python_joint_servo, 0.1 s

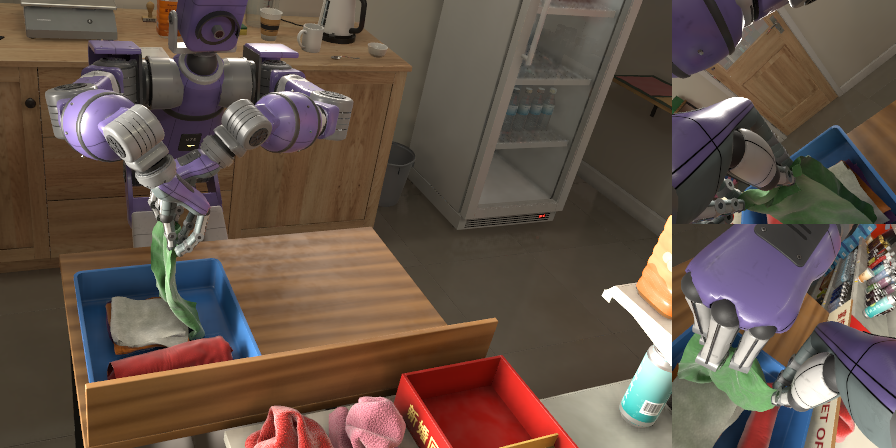R joints 134 25 -81 43 112 -93 -69, 644 -166 236, 9 -16 -98, 1 99 -16, 0, tips 15 40 125, 19 53 126, 4 49 126, -13 47 122. L joints 131 8 -82 69 114 -58 -34, 554 -163 235, 11 -16 -98, 1 99 -16, 0, tips 12 -37 125, 17 -50 125, 4 -52 126, -12 -47 122. Torso joints 337. Base. Camera 1634 -404 927, -75 41 -52, 39 91 16
right.servo_j([2.335, 0.439, -1.407, 0.756, 1.949, -1.617, -1.196])
right.gripper.move(0.000)
right.move_thumb(0.015, 0.040, 0.125)
right.move_index(0.019, 0.053, 0.126)
right.move_middle(0.004, 0.049, 0.126)
right.move_ring(-0.013, 0.047, 0.122)
left.servo_j([2.294, 0.136, -1.438, 1.196, 1.982, -1.016, -0.590])
left.gripper.move(0.000)
left.move_thumb(0.012, -0.037, 0.125)
left.move_index(0.017, -0.050, 0.125)
left.move_middle(0.004, -0.052, 0.126)
left.move_ring(-0.012, -0.047, 0.122)
torso.move(0.337)
base.move(0.000, 0.000, 0.000)

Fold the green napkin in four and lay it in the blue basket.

right.servo_j([2.337, 0.431, -1.405, 0.749, 1.948, -1.620, -1.194])
right.move_thumb(0.017, 0.063, 0.116)
right.move_index(0.019, 0.038, 0.121)
right.move_middle(0.005, 0.041, 0.122)
right.move_ring(-0.013, 0.047, 0.121)
left.servo_j([2.296, 0.140, -1.434, 1.199, 1.984, -1.022, -0.589])
left.move_thumb(0.017, -0.063, 0.115)
left.move_index(0.019, -0.036, 0.120)
left.move_middle(0.005, -0.044, 0.122)
